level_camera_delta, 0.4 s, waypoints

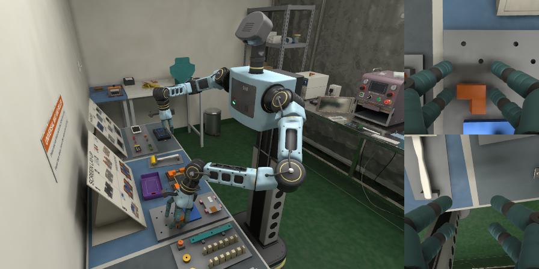R -199 563 1174, 9 100 2, -26 0 97, 42, tips 19 -29 131, 19 29 131, -19 29 131, -19 -29 131. L -112 665 613, -39 91 -17, -39 0 92, 41, tips 19 28 131, 19 -29 131, -19 -29 131, -19 29 131. Base. Camera 708, 0 45 89, 100 1 0

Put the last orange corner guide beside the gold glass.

R500500500501500501501t500499500i500500500m500500500r500499500 L500507500501500501488t500494500i500506500m500505500r500494500 B500500500
